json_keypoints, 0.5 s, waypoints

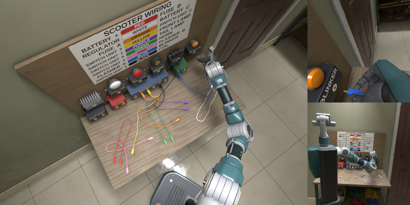R 357 -792 182, 71 -21 -67, -50 -82 -27, 1, tips 16 34 124, 16 55 125, 7 45 62, -10 43 56, -22 42 51. Base. Camera 293 -122 1127, 17 -29 -94, -87 -50 0
{"arm": {"points": [272.2, -767.5, 262.6, 362.4, -783.9, 184.4, 352.1, -801.0, 178.8], "thumb": [16.1, 34.1, 123.9], "index": [16.2, 54.8, 125.4], "middle": [6.7, 44.9, 62.3], "ring": [-10.3, 43.0, 56.0], "little": [-22.1, 42.1, 50.8]}, "base": [0.0, 0.0, 0.000]}

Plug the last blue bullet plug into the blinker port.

{"arm": {"points": [284.5, -773.9, 259.3, 374.3, -791.4, 181.0, 364.2, -807.8, 175.6], "thumb": [18.1, 44.1, 120.9], "index": [18.2, 43.8, 121.4], "ring": [-10.3, 43.0, 55.0], "little": [-21.7, 42.1, 50.7]}, "base": [0.1, 0.0, 0.000]}
